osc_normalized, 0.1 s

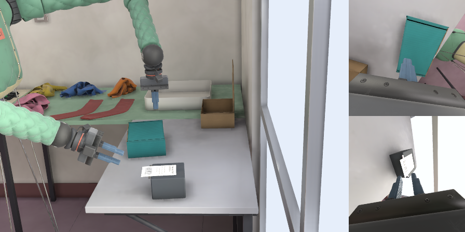R 613 -352 131, 90 2 -44, 44 1 90, 25. L 715 51 176, -1 1 -100, -100 -8 1, 0. Base. Camera 861 -1735 736, -4 95 -32, 100 2 -5

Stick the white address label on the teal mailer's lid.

[0.011, -0.002, -0.015, -0.002, -0.025, 0.000, 0.55, 0.000, 0.000, 0.000, 0.000, 0.000, 0.000, 0.98, 0.000, 0.000, 0.000]
